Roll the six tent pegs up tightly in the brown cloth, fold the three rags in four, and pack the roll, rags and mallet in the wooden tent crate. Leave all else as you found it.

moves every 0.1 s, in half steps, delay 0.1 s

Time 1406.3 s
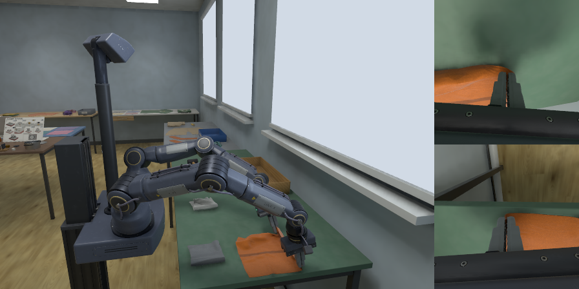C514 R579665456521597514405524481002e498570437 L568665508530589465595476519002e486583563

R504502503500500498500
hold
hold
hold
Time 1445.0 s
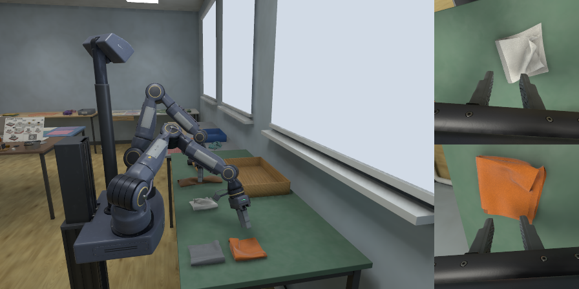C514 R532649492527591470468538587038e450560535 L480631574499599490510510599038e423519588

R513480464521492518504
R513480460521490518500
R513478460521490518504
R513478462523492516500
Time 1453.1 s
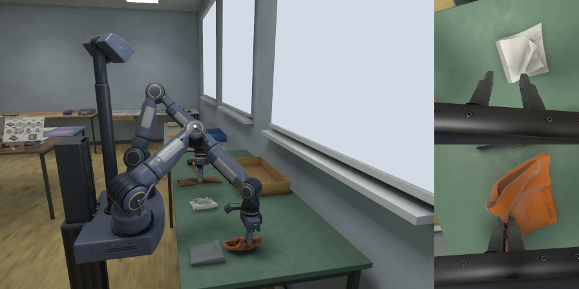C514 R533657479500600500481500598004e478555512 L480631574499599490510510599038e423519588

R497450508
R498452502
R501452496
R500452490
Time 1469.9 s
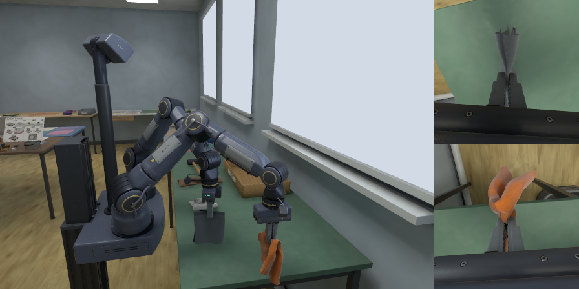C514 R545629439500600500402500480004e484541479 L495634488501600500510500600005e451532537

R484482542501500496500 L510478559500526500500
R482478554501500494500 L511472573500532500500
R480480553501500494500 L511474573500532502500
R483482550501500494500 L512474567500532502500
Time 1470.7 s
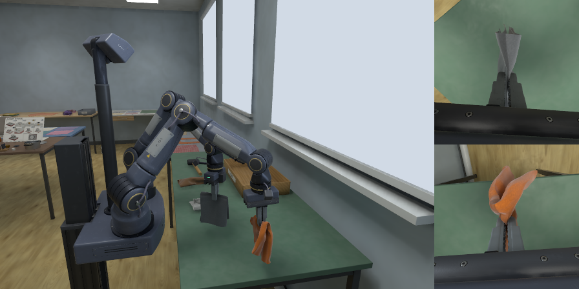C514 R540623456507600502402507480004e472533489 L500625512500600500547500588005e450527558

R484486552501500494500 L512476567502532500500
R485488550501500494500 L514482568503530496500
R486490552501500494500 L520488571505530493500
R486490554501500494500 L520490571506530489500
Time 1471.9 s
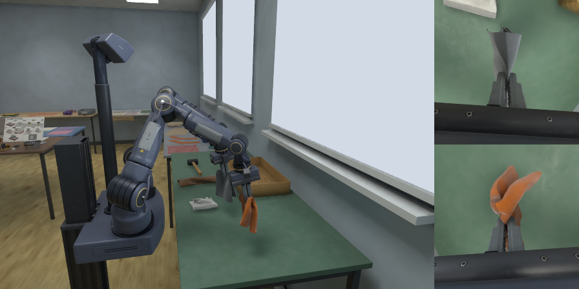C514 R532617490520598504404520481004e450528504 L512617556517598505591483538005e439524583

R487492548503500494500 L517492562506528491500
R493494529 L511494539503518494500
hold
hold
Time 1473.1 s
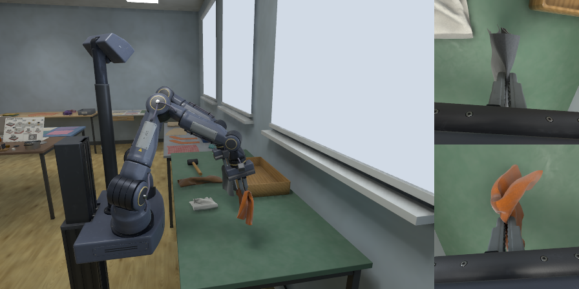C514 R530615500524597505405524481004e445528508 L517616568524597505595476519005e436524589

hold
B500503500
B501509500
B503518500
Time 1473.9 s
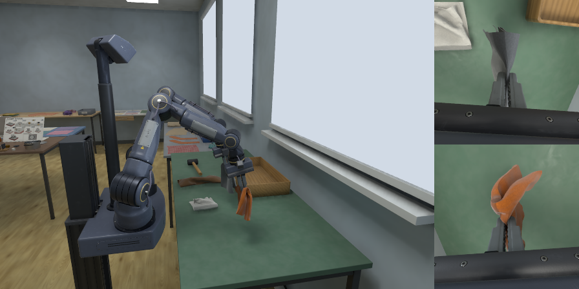C514 R530615510523597505405524481004e444528519 L516616578524597505595476519005e435524599

B507554500
B508559500
B509565499
B509568499
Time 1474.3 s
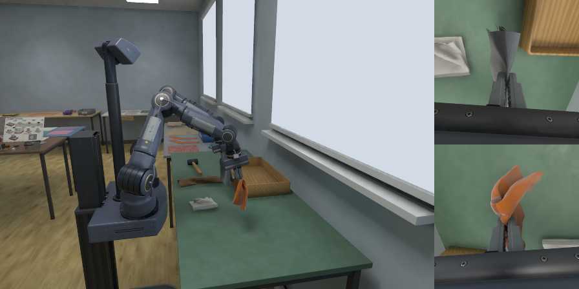C514 R528615533524597505405524481004e442528542 L514616601524597505595476519005e434524622

B509569499
B510572499
B510572499
B510569500
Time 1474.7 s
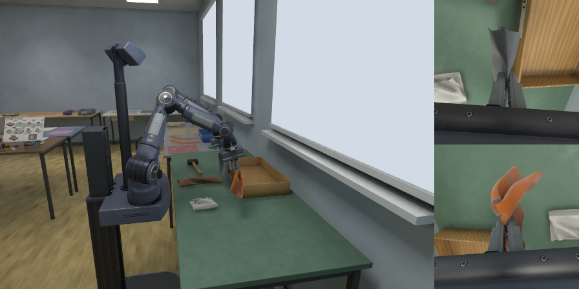C514 R526615563524597505405524482004e440528572 L512616631524597505595476519005e432524652

B509568500
B509565499
B508562499
B508556499
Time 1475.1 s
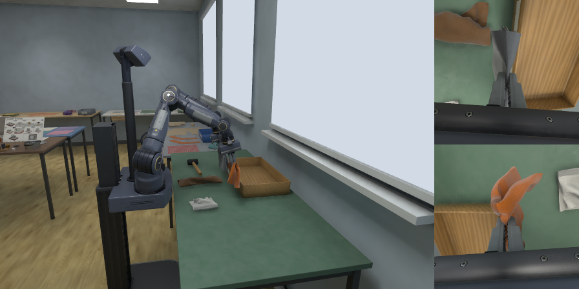C514 R524615592524597505405524482004e438528601 L510616660524597504595476519005e430524681

L499498496 B507550500
B506543500
B504536500
B503527499
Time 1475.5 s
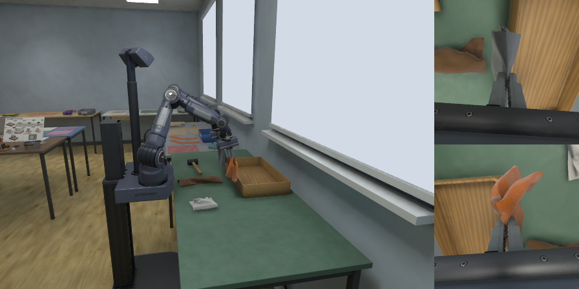C514 R522615614524597505405524482004e437528623 L509616682524597504595476519005e429524703

B503519499
B502511500
hold
hold
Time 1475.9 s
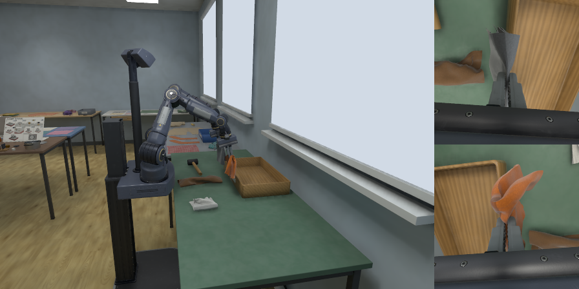C514 R522615623524597505405524482004e436528631 L509616691524597504595476518005e429524712

hold
hold
hold
hold
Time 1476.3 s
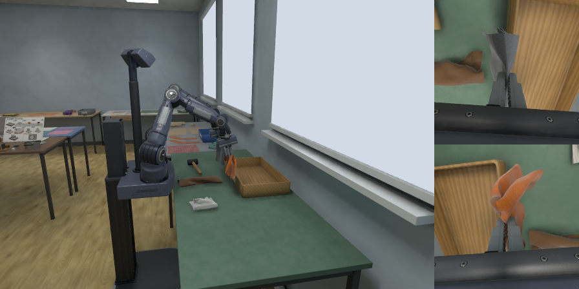C514 R522615623524597505405524482004e436528631 L509616691524597504595476518005e428524712

hold
hold
hold
hold
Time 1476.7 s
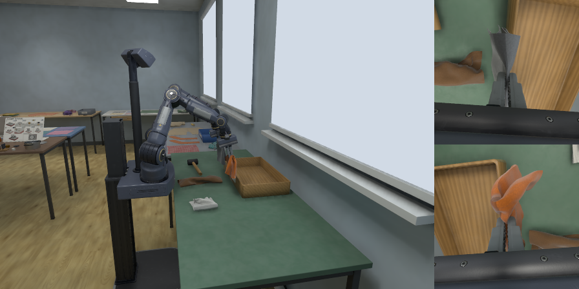C514 R522615623524597505405524482004e436528631 L509616691524597504595476518005e428524712

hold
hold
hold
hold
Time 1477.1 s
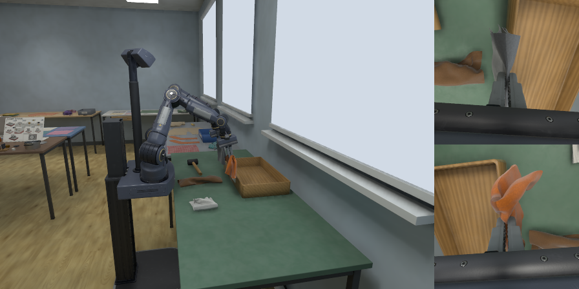C514 R522615623524597505405524482004e436528631 L509616691524597504595476518005e428524712

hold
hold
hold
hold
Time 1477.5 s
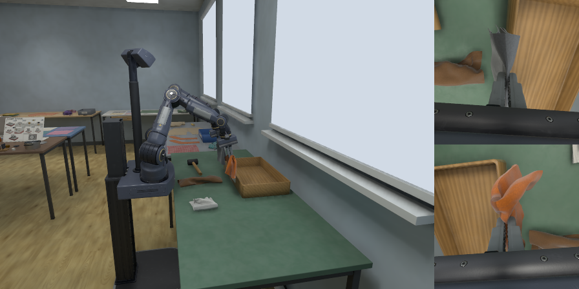C514 R522615623524597505405524482004e436528631 L509616691524597504595476518005e428524712

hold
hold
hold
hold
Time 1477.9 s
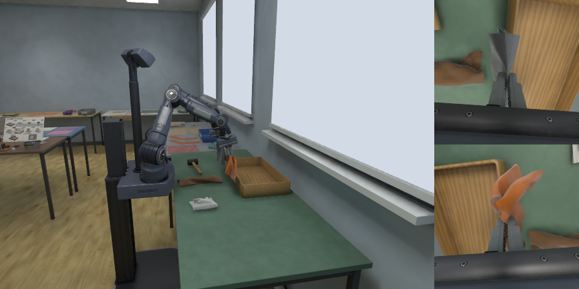C514 R522615623524597505405524482004e436528631 L509616691524597504595476518005e428524712

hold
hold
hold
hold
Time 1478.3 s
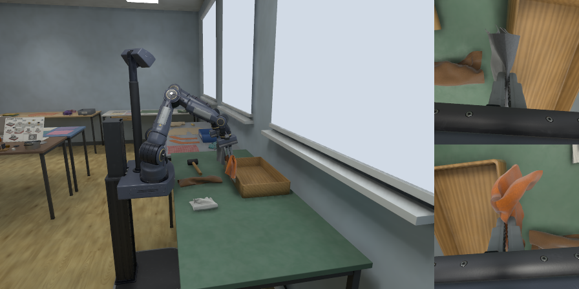C514 R522615623524597505405524482004e436528631 L509616691524597504595476518005e428524712

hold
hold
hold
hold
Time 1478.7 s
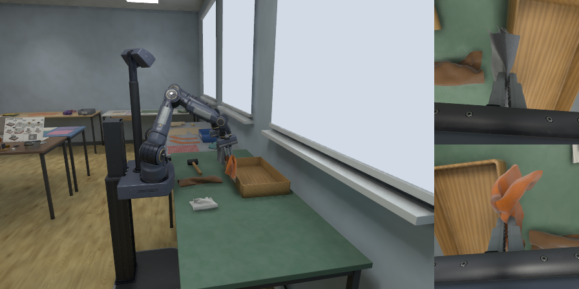C514 R522615623524597505405524482004e436528631 L509616691524597504595476518005e428524712

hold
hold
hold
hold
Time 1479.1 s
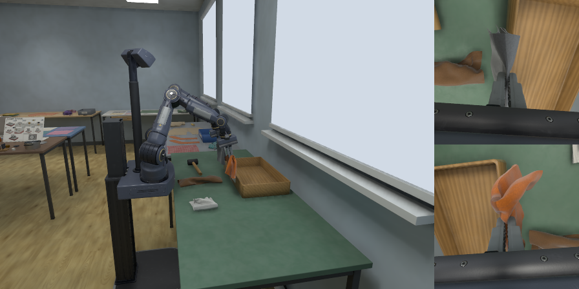C514 R522615623524597505405524482004e436528631 L509616691524597504595476518005e428524712

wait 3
R502498498500500498500 L502498498500500498500
R527500507502500490500 L527498507502500490500
R554502516503500482500 L552500516503500482500
R567502520504498478500 L565504520504500478500
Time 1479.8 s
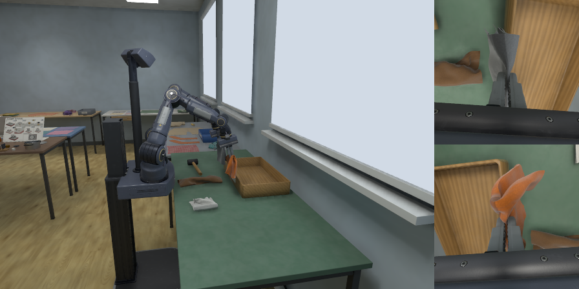C514 R524615623526596505405527482004e437528632 L511615691527596505594473518005e429524712

R568502519504498478500 L567502520506498479500
R565502520504500478500 L565500520506498479500
R565502520504500476500 L565500520504500476500
R567500520504498476500 L565502522504500476500
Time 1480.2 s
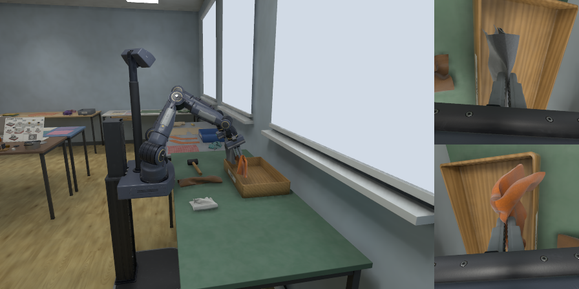C514 R539616628540591508411541482004e443532633 L525616696540591508589459518005e435527711

R567502520506498477500 L565502520506500477500
R566508518506500479500 L566506516506500479500
R563514514504500480500 L563514514503500482500
R561520513503500484500 L561520513503500484500
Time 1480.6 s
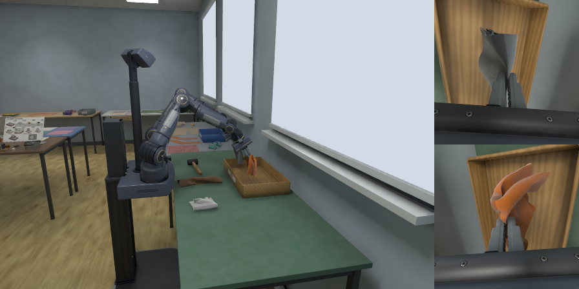C514 R554618632554583511418555484004e451536633 L540618700555583511581444516005e441530709

R561522513503500484500 L558524515503498484500
R561526511503500484500e549528487 L559524511503500484500
R559526511505500485500e550528483 L557524510503500484500
R557524510505500485500 L557524510505500485500
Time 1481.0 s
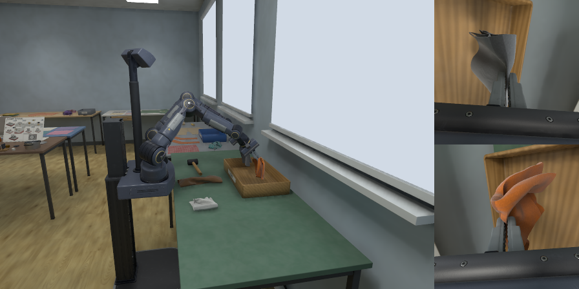C514 R567623635563576512425565485004e460542633 L553623703563576513575435516005e450536706

R559524511503500484500 L557524510505500485500
R559526513503500484500 L559524513503500484500
R555524512503498486500 L555524512503500486500
R533512506 L533514506501500492500
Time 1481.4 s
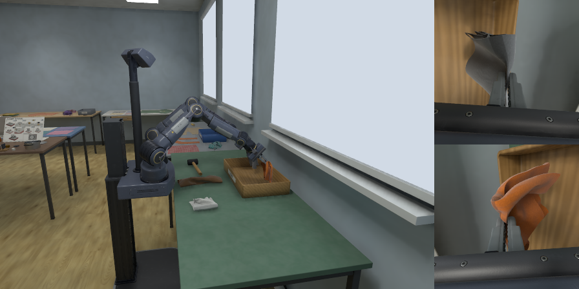C514 R580629638571569514433573486004e470550630 L566629706571569515567427514005e459544701

R510502502501500496500 L510500500501500496500
L496496499
hold
hold
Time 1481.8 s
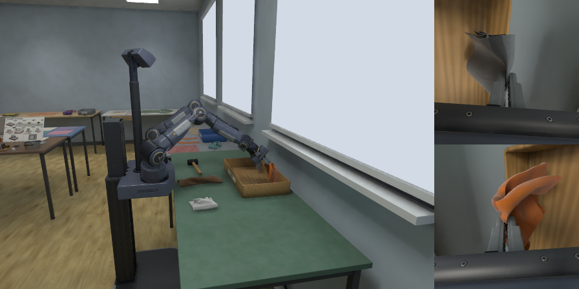C514 R585631639574566515435575486004e473553629 L571631707574566515565425513005e462548699

hold
hold
hold
L498498502
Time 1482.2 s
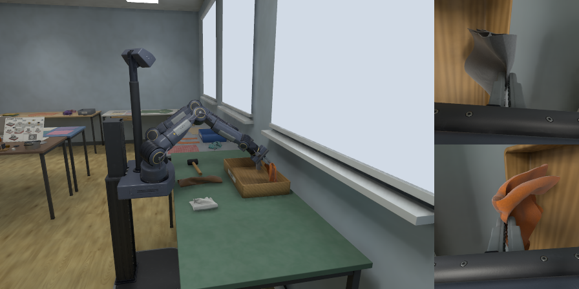C514 R585631639574566515435575486004e473553629 L571631707574566515565425513005e462548699

hold
hold
hold
hold
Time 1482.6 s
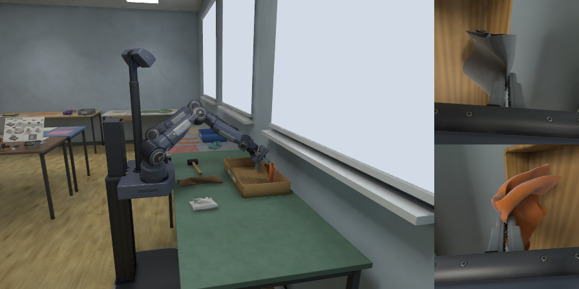C514 R585631639574566515435575486004e473553629 L571631707573566515565425513005e462548699

hold
hold
hold
hold
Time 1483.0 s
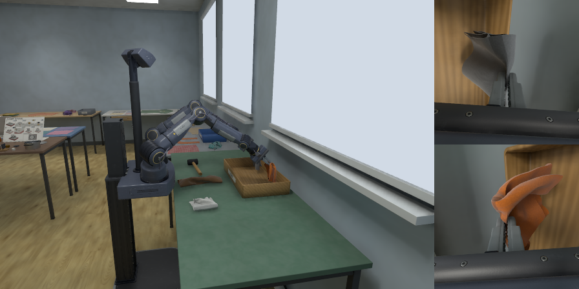C514 R585631639574566515435575486004e473553629 L571631707574566515565425513005e462548699

hold
hold
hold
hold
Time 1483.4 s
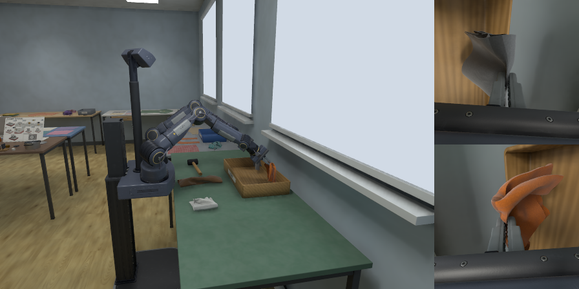C514 R585631639574566515435575486004e473553629 L571631707574566515565425513005e462548699

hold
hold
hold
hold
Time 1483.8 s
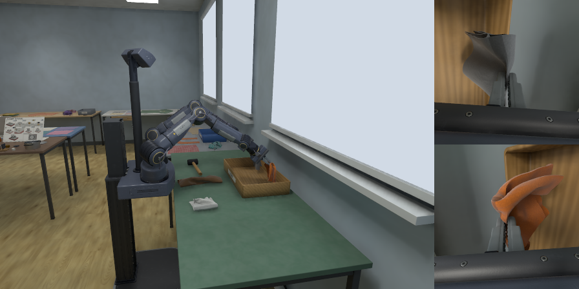C514 R585631639574566515435575486004e473553629 L571631707573566515565425513005e462548699

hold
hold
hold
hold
